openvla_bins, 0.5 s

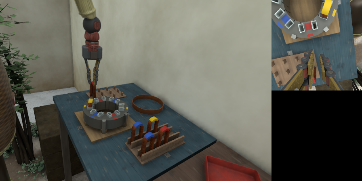R -231 -54 882, -10 90 41, -90 9 -42, 13. Base. Camera 509, 10 -90 -42

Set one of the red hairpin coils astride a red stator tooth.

114 103 187 132 89 109 48 128 128 128
